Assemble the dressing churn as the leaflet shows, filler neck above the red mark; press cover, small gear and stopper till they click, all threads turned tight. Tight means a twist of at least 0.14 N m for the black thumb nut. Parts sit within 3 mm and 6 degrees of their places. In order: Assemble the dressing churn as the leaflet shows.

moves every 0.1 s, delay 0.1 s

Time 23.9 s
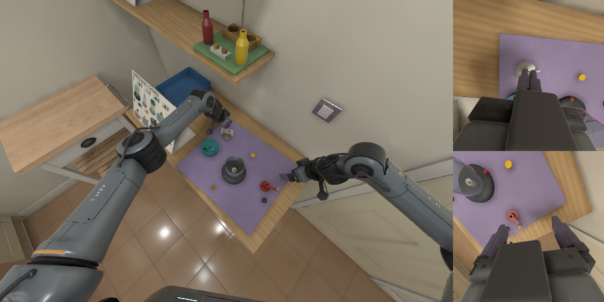C564 R570660301487595528590500544094e630594230 L502677375530591527568500427006e443595296

L500478500
L501465497
L502459488500502501500
L505462470500505500500
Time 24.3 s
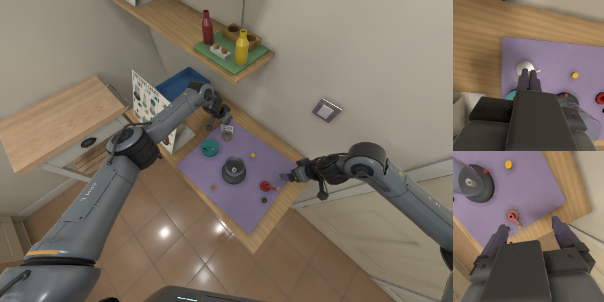C564 R570660301487595528590500544094e630594230 L503666374530591528568500427006e439592297

L508470454499508500500
L509476445499509500500
L510476444500509500500e473499497
L509475445500509500500e476484500
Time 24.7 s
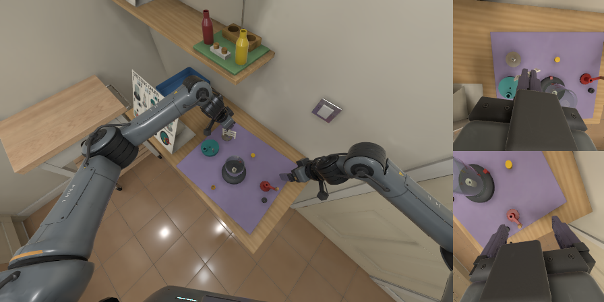C564 R570659301487595528590500544094e630594230 L506651351533591525558501419006e421591296

L509475444499509500500e479471502
L509476443498509500500e485465503
L509479444498509500500e488466502
L508488451499508500500e494478501
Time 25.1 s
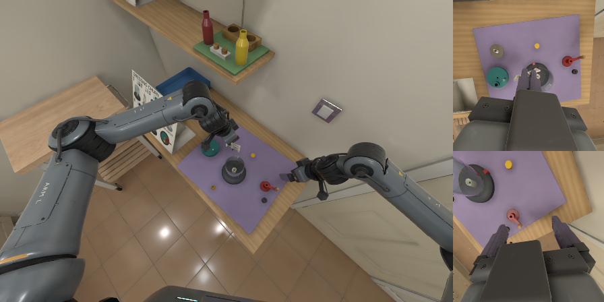C564 R570660301487595528590500544094e630594230 L509641330536591521548501413006e415581297

L506499461499506500500e498494500
L504509476499504500500
L502514491
L501510498
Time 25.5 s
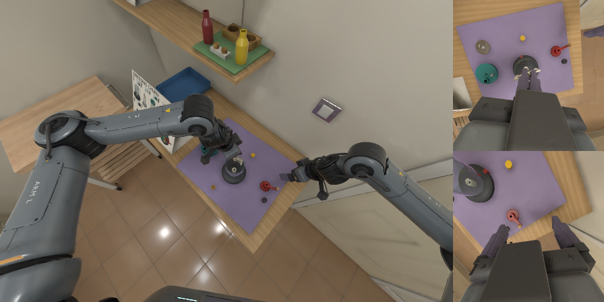C564 R570659301487595528590500544094e630594230 L511643316537591517542500409006e413578297

hold
hold
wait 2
L500509500
L501520500
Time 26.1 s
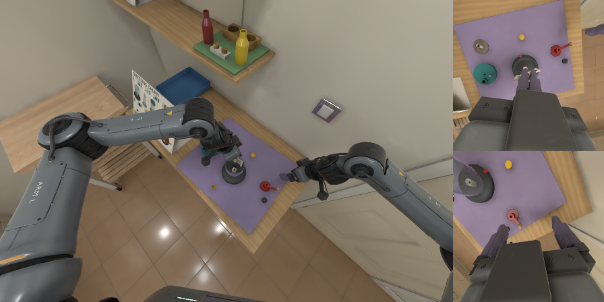C564 R570659301487595528590500544094e630594230 L511643316537591517542500409006e413578297

L501531499
L500537500
L499537500
L500531500
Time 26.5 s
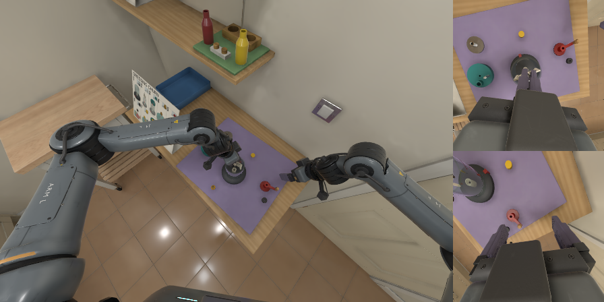C564 R570660301487595528590500544094e630594230 L511656316537591517541500409006e413585296

L500522500e501509498
L500516500
L499513501
L499513500
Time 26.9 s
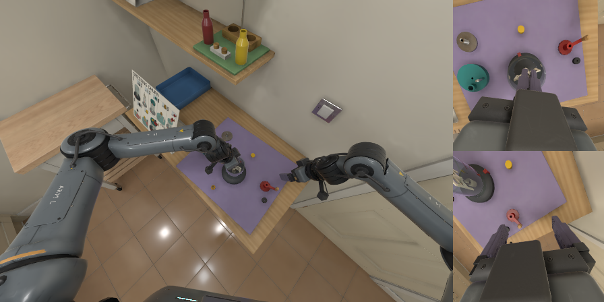C564 R570659301487595528590500544094e630594230 L511667316537591517542500409006e413591295

L500512500
L500510500
L500506500
hold
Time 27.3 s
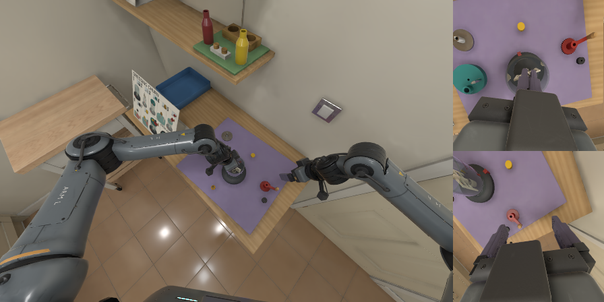C564 R570659301487595528590500544094e630594230 L511672316537591517541500409006e414594294

hold
L500500500500500500524
hold
hold
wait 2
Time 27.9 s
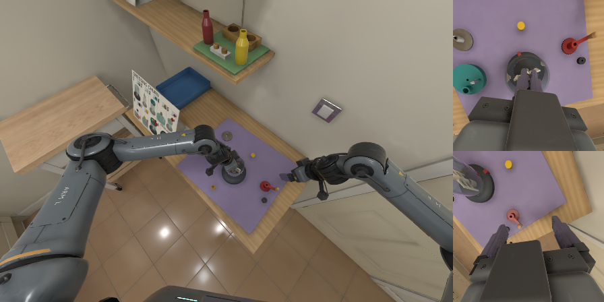C564 R570660301487595528590500544094e630594230 L511672316537591517542500409023e414594294

hold
L500495500
L499486500500498500500
L495478504499493502500
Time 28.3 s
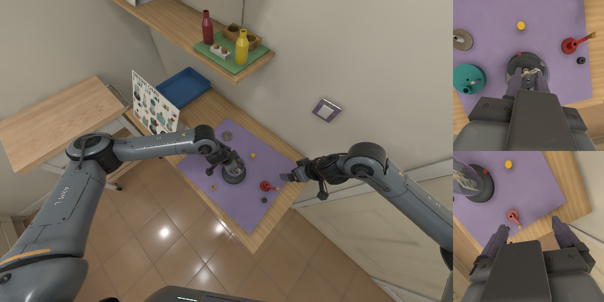C564 R570660301487595528590500544094e630594230 L511672316537591517541500409030e414593294

L488474510498486504503
L481480516497478505505e504484505
L472497521495471506500e504491503
L468510524494468506508e506497502
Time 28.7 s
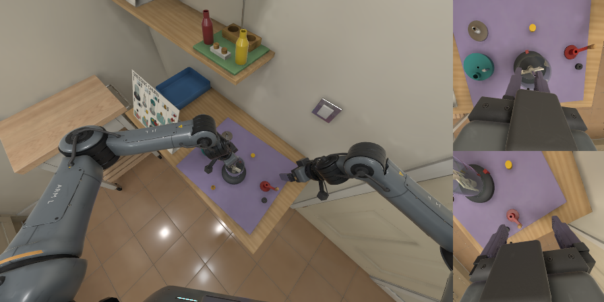C564 R570660301487595528590500544094e630594230 L506662320529593521559500420030e414588296

L467514524493467506500e507493503
L467515524492466505503e509485505
L467515524492466503500e508488504
L467515523492466502503e506498502
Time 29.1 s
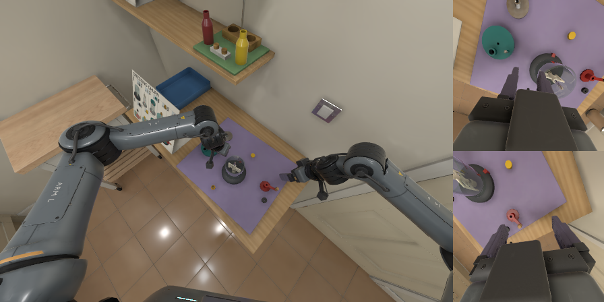C564 R570660301487595528590500543094e630595230 L492668331510597520591500458041e417584297

L468514522491467502500
L470514522491467500503
L470514522492467499500
L473519519493471499500
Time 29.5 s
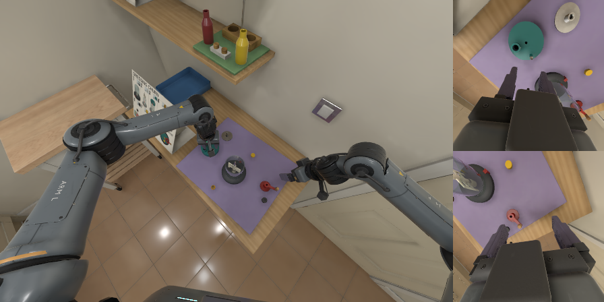C564 R570659301487595528590500544094e630594230 L478674341500600509600499509047e419585297

L480523515494478498500
L488524509497486499500
L495520504499494500500
L499513501
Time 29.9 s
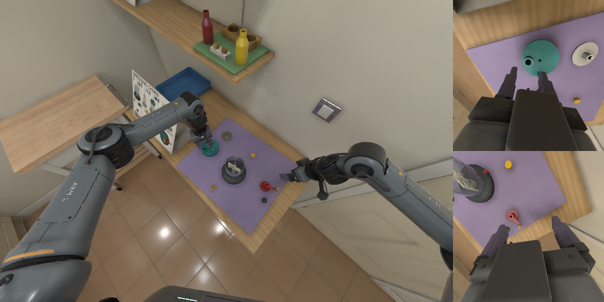C564 R570659301487595528590500544094e630594230 L469684348500600500590500543047e424592297

L500505500
L500501500
hold
hold
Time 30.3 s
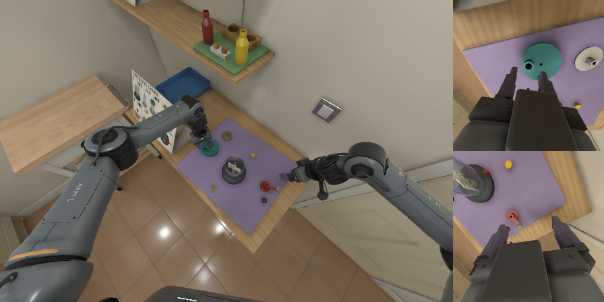C564 R570659301487595528590500544094e630594230 L469687348500600500590500543047e425592296

hold
hold
L500508499
L501516499
L501522498
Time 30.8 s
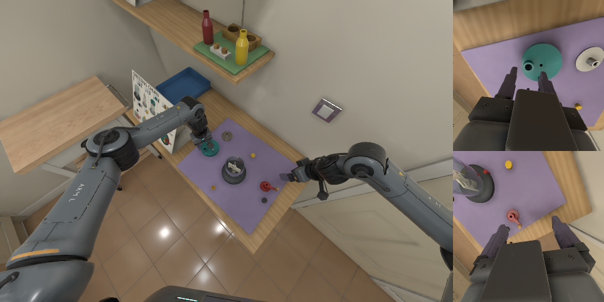C564 R570659301487595528590500544094e630594230 L469690348500600500590500543047e426594296

L501523500
L499520501
L499514502
L500507501
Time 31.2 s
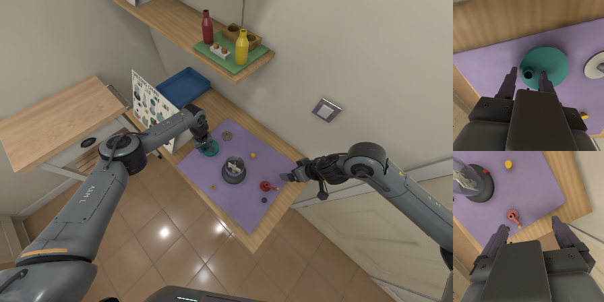C564 R570659301487595528590500544094e630594230 L469698348500600500590500543047e429598295

hold
hold
L500500501500499500460
L500500500500499500460
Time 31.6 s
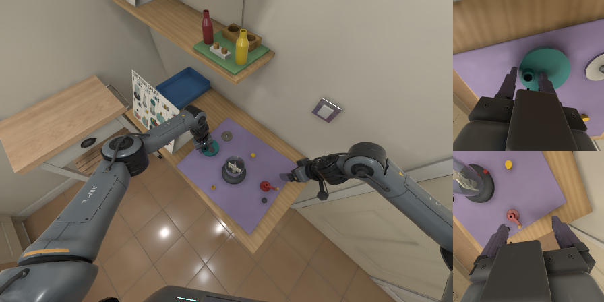C564 R570659301487595528590500544094e630594230 L469699348500600500590500543047e430599295

L500500500500500500460
hold
L500500500500500500460
L500500500500500500472
